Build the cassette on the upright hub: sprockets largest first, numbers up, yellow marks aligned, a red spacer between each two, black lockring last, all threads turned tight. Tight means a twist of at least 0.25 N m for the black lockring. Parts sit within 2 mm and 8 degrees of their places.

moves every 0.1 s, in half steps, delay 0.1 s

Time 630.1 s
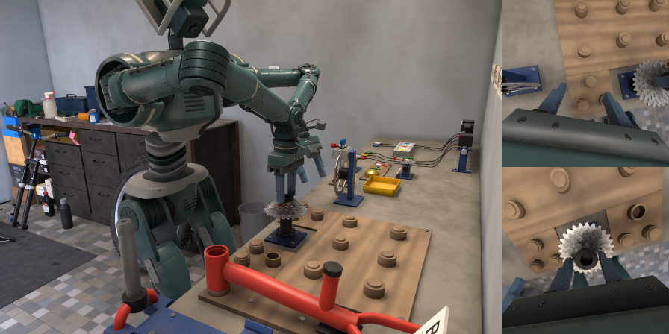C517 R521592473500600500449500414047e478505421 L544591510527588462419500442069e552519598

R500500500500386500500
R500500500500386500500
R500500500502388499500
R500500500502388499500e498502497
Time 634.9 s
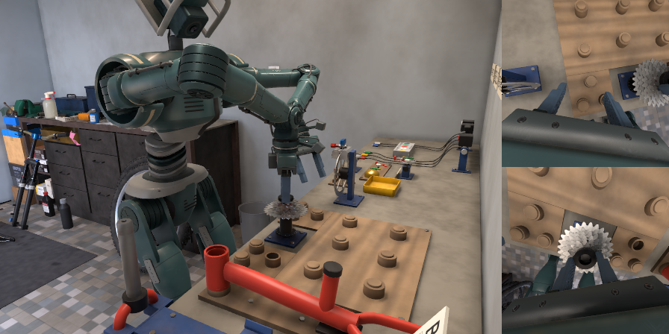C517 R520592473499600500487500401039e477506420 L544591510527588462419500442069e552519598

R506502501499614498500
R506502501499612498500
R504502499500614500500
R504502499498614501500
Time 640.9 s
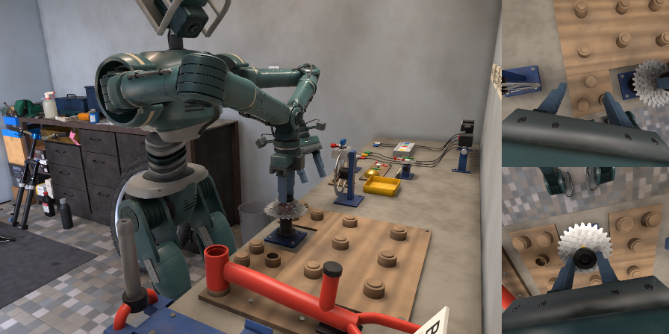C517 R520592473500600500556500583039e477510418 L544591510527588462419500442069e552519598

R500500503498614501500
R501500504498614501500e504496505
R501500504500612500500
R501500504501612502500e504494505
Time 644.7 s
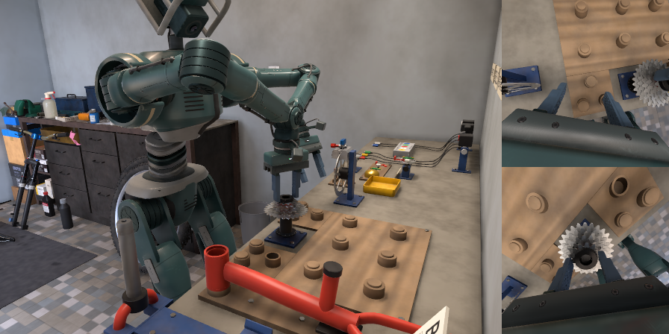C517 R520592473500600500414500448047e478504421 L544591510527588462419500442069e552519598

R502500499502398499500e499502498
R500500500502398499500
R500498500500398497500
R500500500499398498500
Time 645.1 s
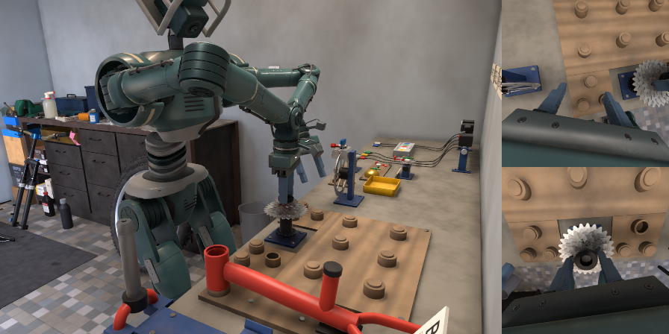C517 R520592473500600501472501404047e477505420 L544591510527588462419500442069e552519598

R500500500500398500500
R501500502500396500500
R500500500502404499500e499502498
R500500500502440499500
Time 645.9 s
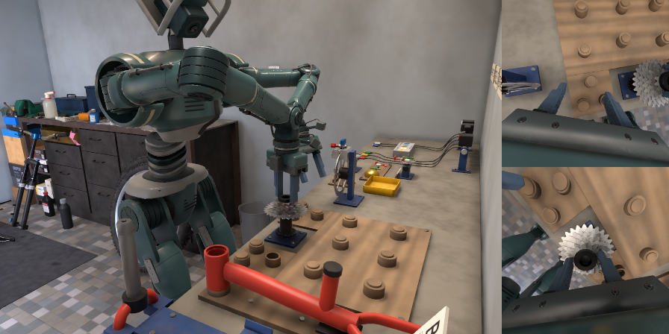C517 R520592473500600501560500420047e477507420 L544591510527588462419500442069e552519598

hold
hold
R500500500500506500500
R500500500500540500500
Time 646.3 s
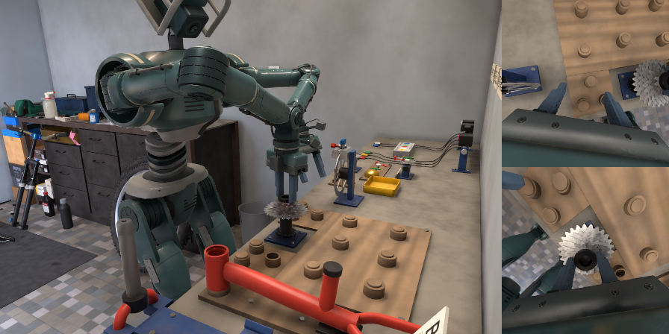C517 R520592473500600501560500420039e477507420 L544591510527588462419500442069e552519598

R500500500498578501500
R500500500498598501500
R498500501498600501500
R498500501500602500500e501488504
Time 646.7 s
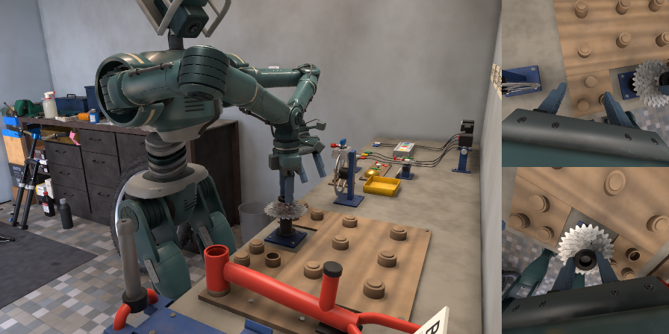C517 R521592473500600500508500400039e477507420 L544591510527588462419500442069e552519598

R498500501498602501500
R500500503500602503500
R500500503500602503500
R498500504498600501500
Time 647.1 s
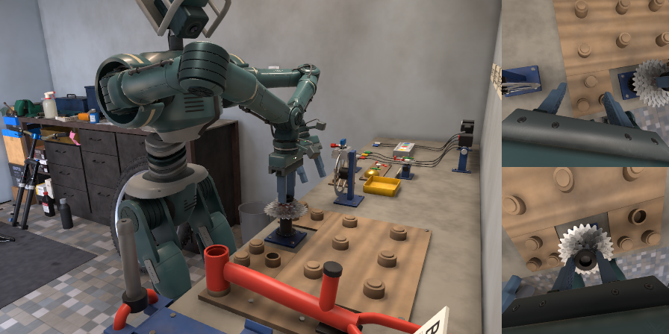C517 R520592473500600500439500421039e477505420 L544591510527588462419500442069e552519598

R498500504500592500500
R499500506500560500500
R501500504501526502500
hold
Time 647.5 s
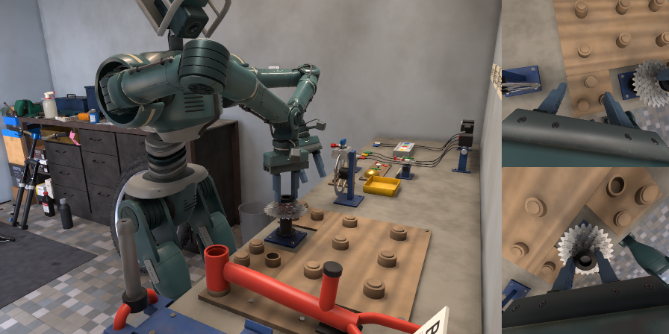C517 R520592473500600500407500463039e477504421 L544591510527588462419500442069e552519598

hold
R501500504500518500500
R501500504500532500500
R501500504503524500500
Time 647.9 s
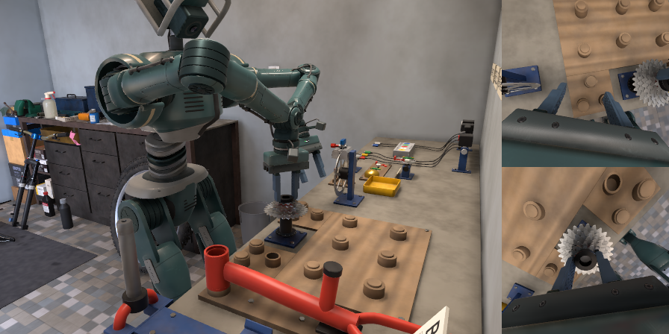C517 R520592473500600500405500468039e478504421 L544591510527588462419500442069e552519598

R501500504503510500500
hold
hold
R502500503500502500517
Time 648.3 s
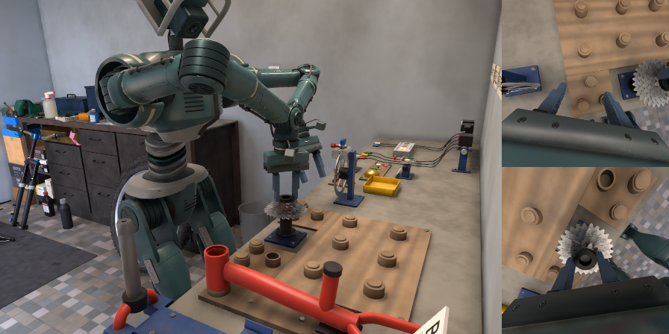C517 R520592473500600500403500477039e478504421 L544591510527588462419500442069e552519598

hold
hold
hold
hold
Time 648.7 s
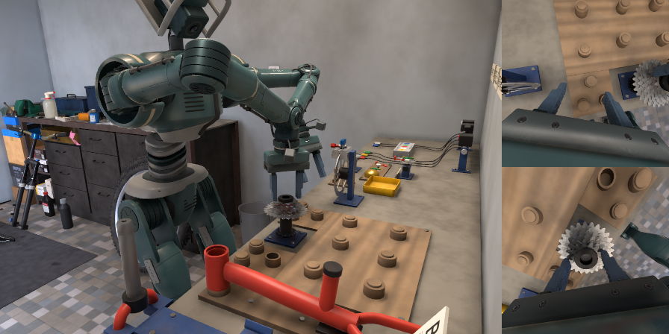C517 R521592473500600500402500478056e478504421 L544591510527588462419500442069e552519599

hold
R499492498
R496476495
R489460483500500500506
R478446462
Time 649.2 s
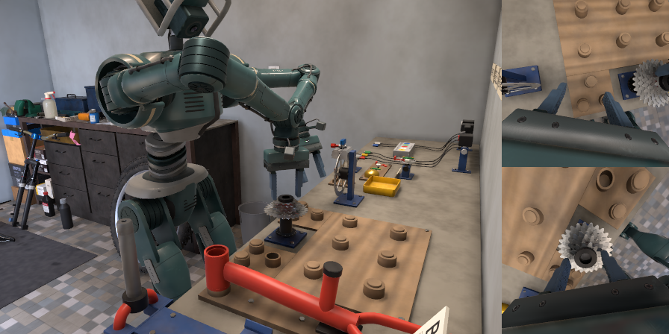C517 R520590473500600500402500478056e477503421 L544591510527588462419500442069e552519598

R466446443500500500512e438460457
R457458429
R456474428500500500507
R461484434
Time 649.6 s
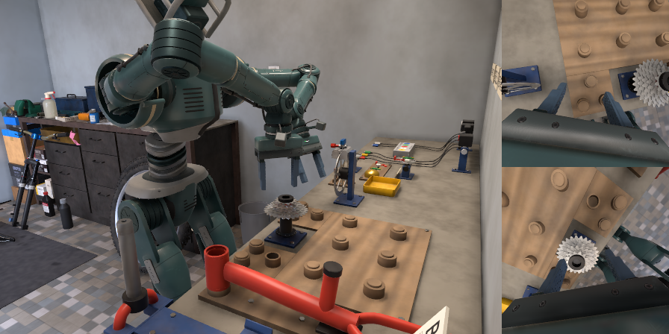C517 R514580462500600500402500479071e465496412 L544591510527588462419500442069e552519599

R469492448
R478496466
R488500481
hold
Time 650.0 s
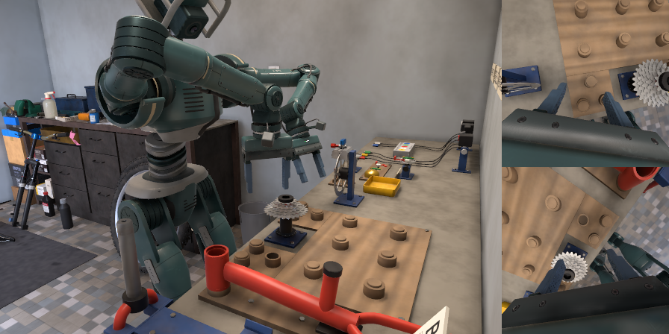C517 R507577451500600501402500479078e453495405 L544591510527588462419500442069e552519599

R499500498500500500503
hold
hold
hold
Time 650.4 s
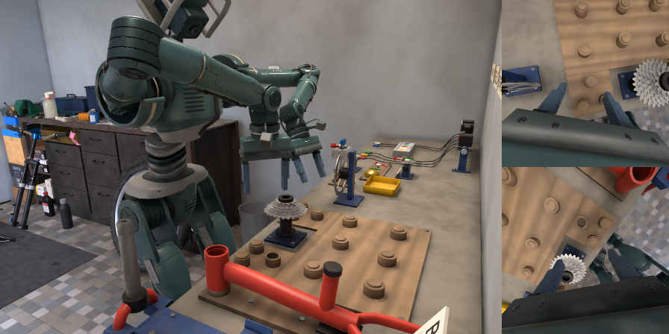C517 R506577450500600501402500478081e452496405 L544591510527588462419500442069e552519599

hold
hold
hold
hold
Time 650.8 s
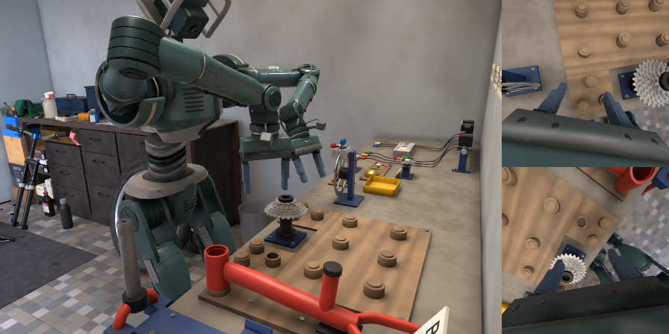C517 R506577450500600500402500478081e452496405 L544591510527588462419500442069e552519598

hold
hold
hold
hold
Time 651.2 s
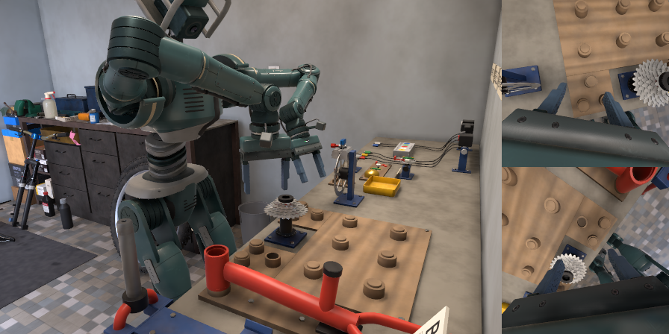C517 R506577450500600500402500479081e452496405 L544591510527588462419500442069e552519598

done
